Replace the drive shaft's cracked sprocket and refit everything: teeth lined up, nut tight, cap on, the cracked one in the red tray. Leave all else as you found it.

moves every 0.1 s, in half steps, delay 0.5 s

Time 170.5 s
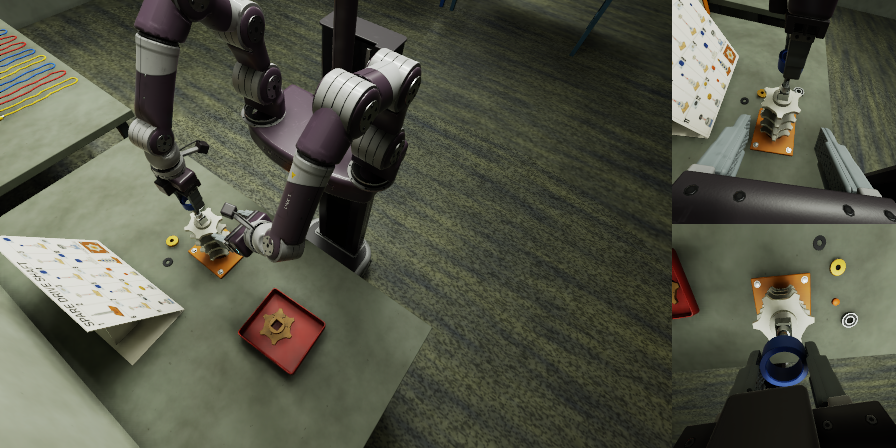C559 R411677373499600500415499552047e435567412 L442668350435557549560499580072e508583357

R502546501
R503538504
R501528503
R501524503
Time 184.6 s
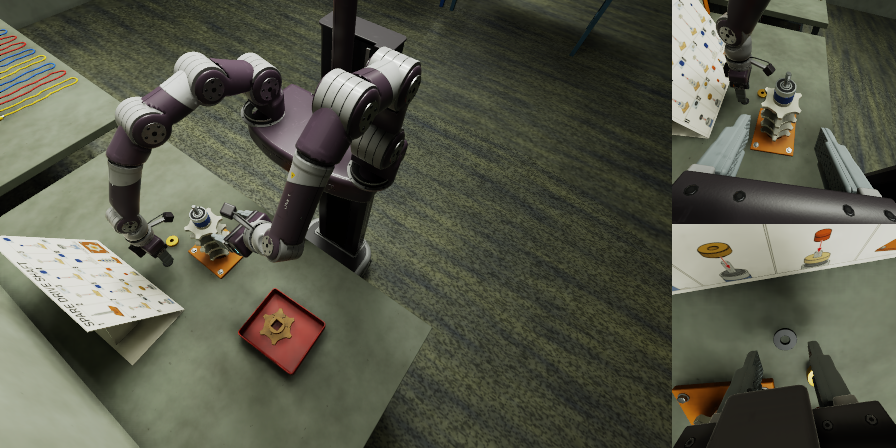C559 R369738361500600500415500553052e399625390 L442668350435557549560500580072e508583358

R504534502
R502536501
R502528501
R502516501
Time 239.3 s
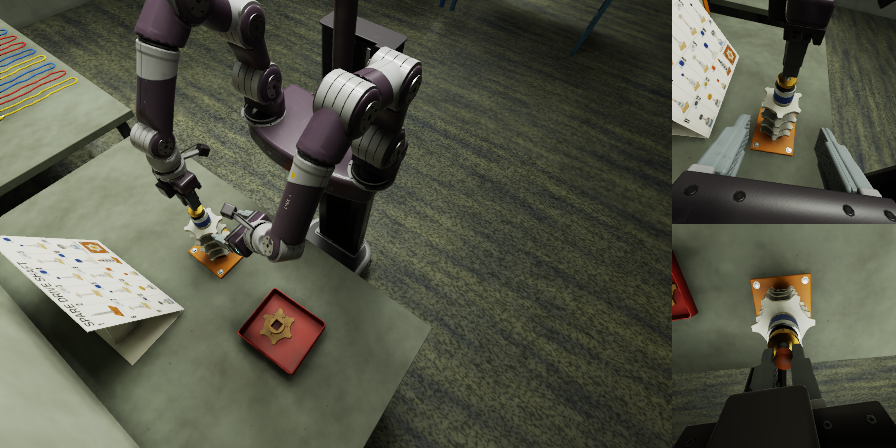C559 R411679373499600501415499553019e434569411 L442668350435557549560499580072e508584357

R502498501
R502500501
R502504501
R502510501
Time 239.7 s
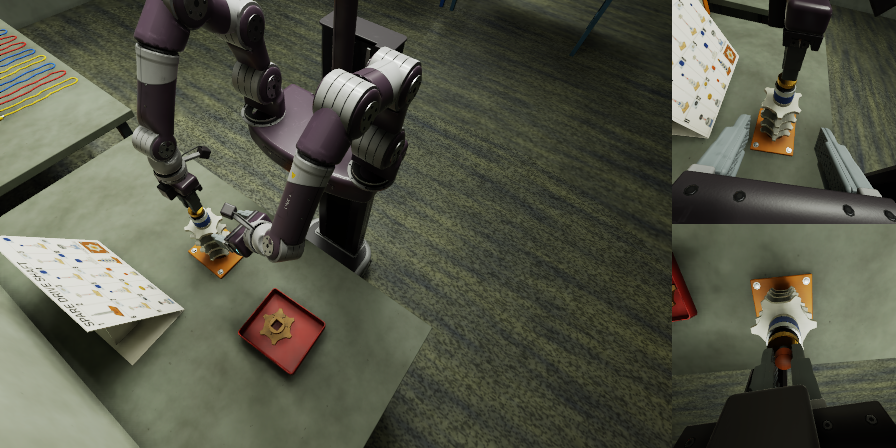C559 R411681373500600500415500553019e433570410 L442668350435557549560499580072e508584357

R501516503
R501518503
R501524503
R501528503
R501528503
hold
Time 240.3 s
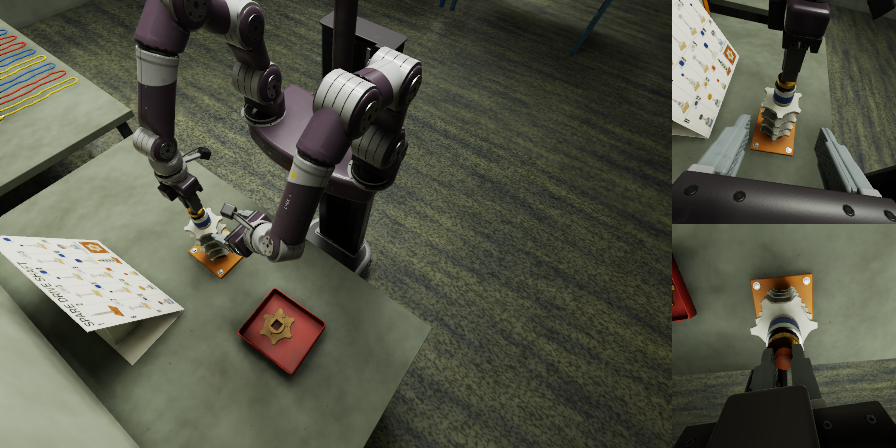C559 R411682373500600500415500553019e433570409 L442668350435557549560499580072e508584357

hold
hold
R501512503
R501506503
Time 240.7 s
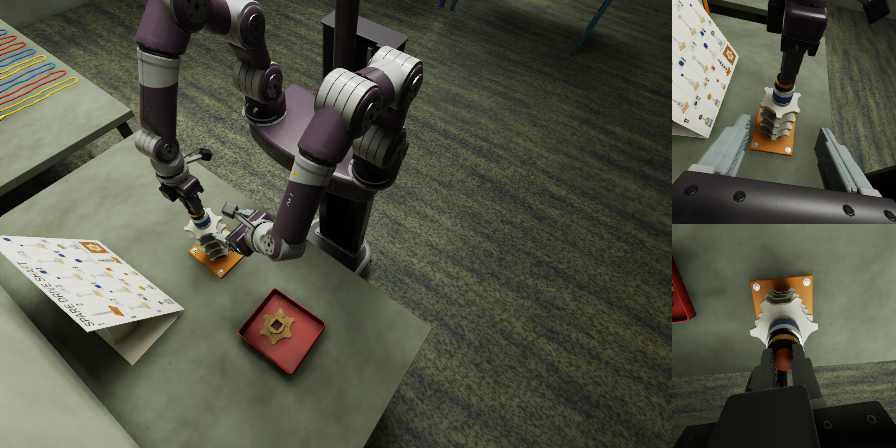C559 R411683373499600499415500552020e433571408 L442668350435557549560500580072e508584357

R501500503
R501496503
R501494503
hold
hold
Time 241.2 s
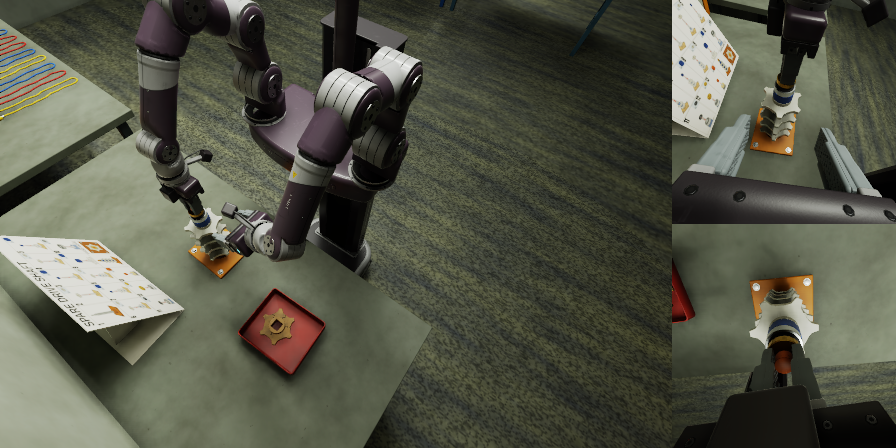C559 R411684373499600499415500552019e432571408 L442668350435557549560500580072e508584357

R501494503502500501516
hold
hold
hold
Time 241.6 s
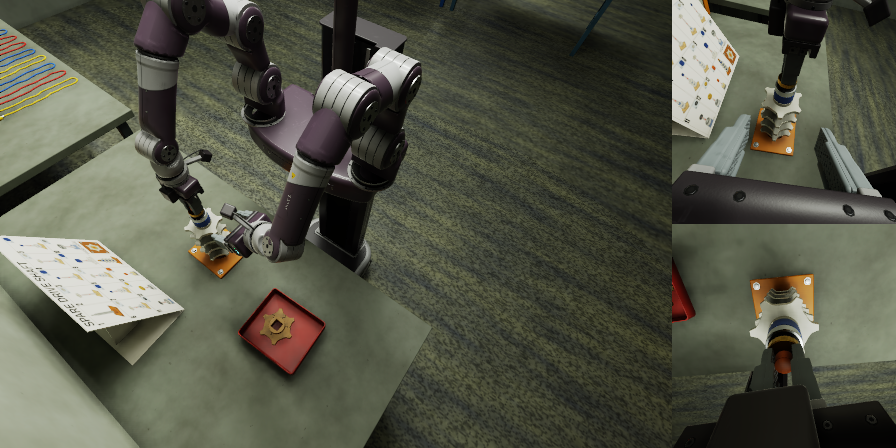C559 R411684373500600499415500552019e433571408 L442668349435557549560499580072e508584357

R502494501
R502482501
R498466508500500500509
R491450518
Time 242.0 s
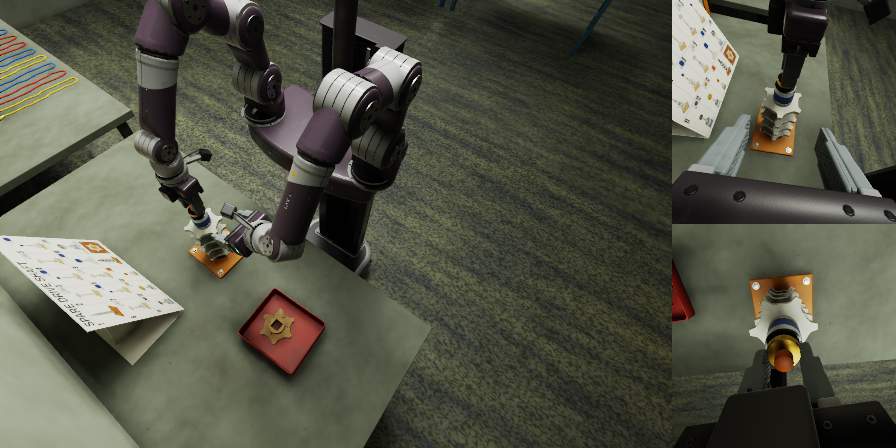C559 R411683373500600500415500552035e433571409 L442668350435557549560500580072e508583358

R474452536500502500505
R452472561500504500500
R439492579500504500505
R433498585500504500500
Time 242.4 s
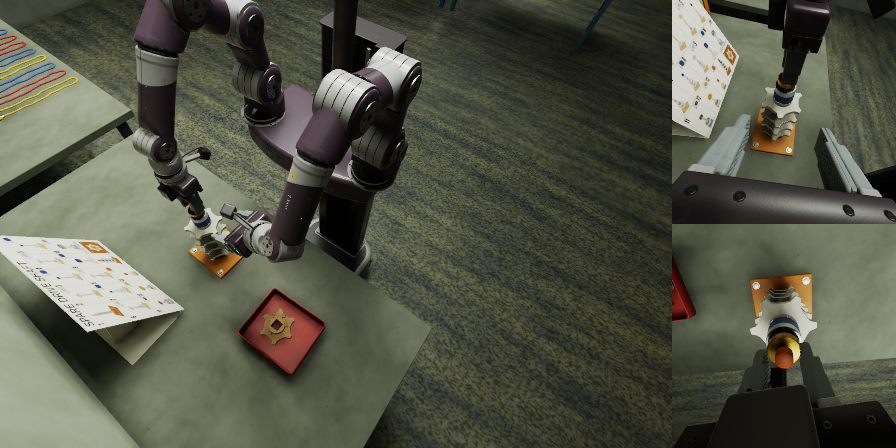C559 R411681373500600500415500552036e433570409 L442668349435557549560499580072e508584357

R435500586500506500506
R435498586
R435498586502504501506
R435498586502504501500
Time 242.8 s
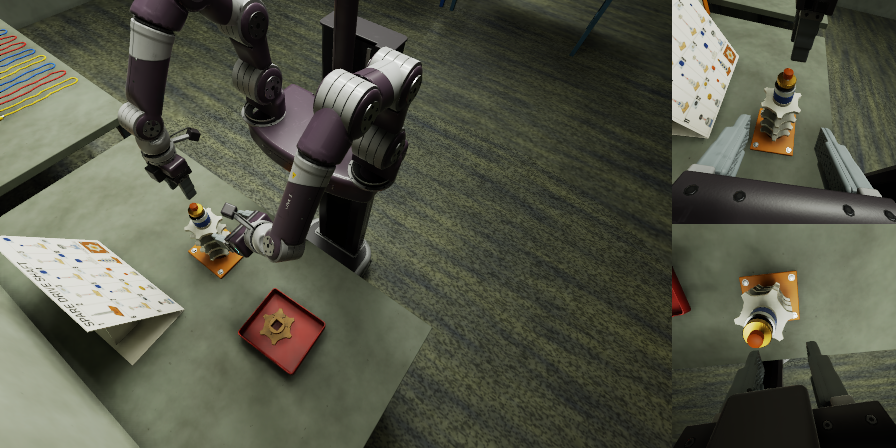C559 R403673382500600500416500554055e434565417 L442668350435557550560500580072e508584357

R438500580501506503504
R443500574
R455500560504504502500
R472498542
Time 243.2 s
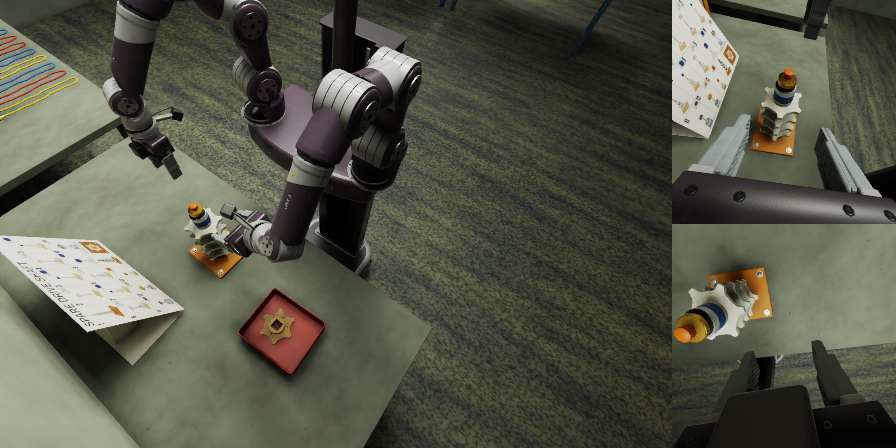C559 R389673400501600499418501557067e429565425 L442668350435557549560499580072e508584357

R485498524
hold
hold
hold
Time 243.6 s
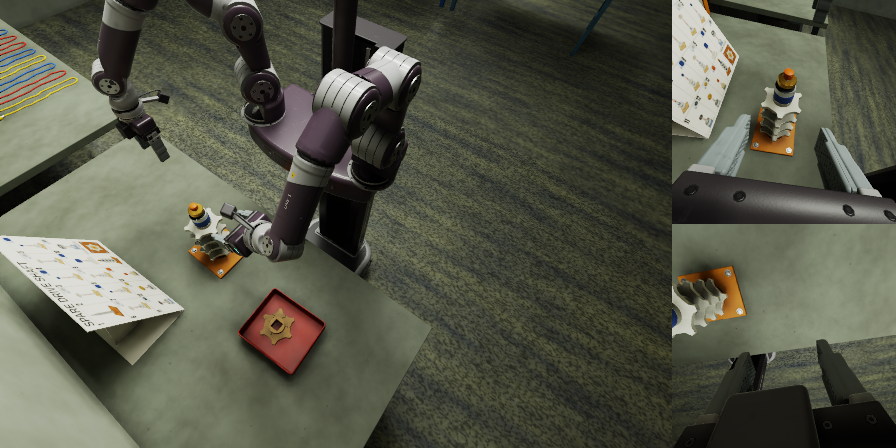C559 R377673416501600499419501559070e422566431 L442668350435557549560499580072e508584357

hold
hold
hold
hold
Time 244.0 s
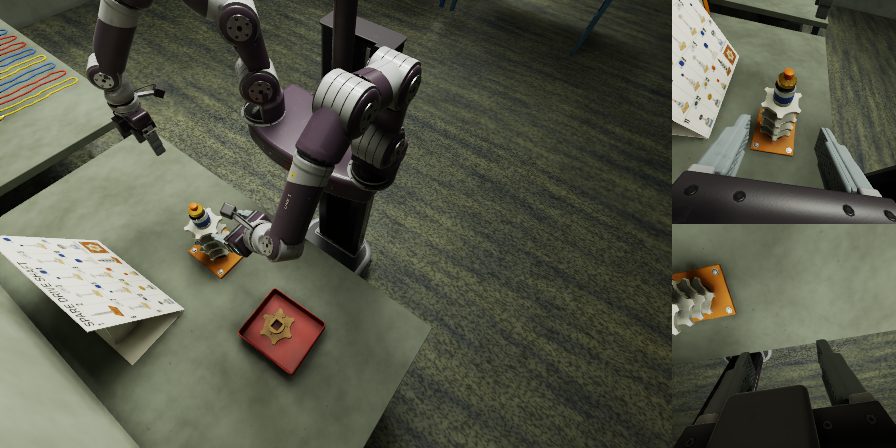C559 R374673420500600500420500560070e420567433 L442668350435557549560499580072e508584357

R502498501
hold
hold
hold
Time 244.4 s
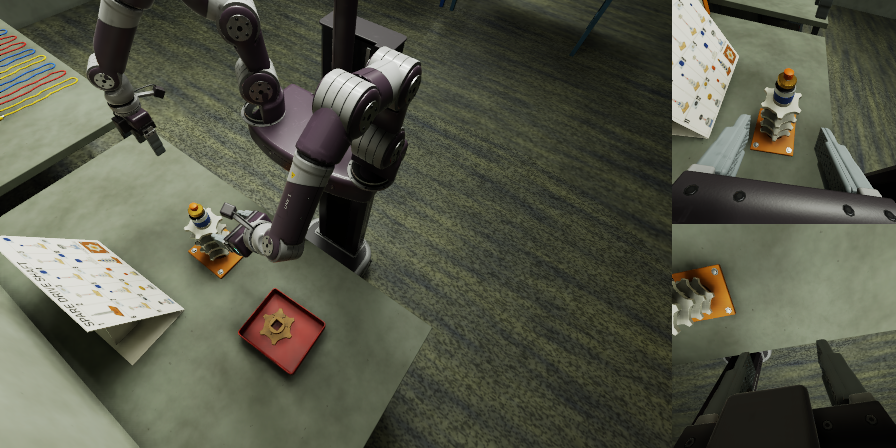C559 R374673420500600500420500560070e420567433 L442668350435557549560499580072e508584357

hold
hold
hold
hold
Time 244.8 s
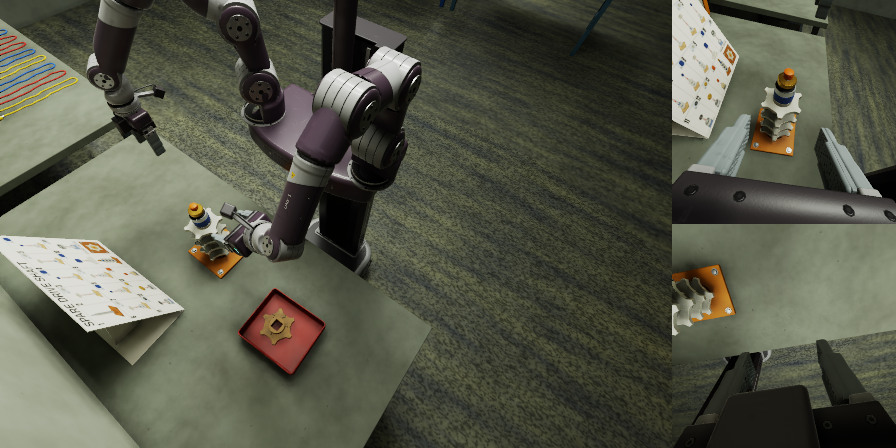C559 R373673420500600500420500560070e420567433 L442668350435557549560499580072e508584357

done
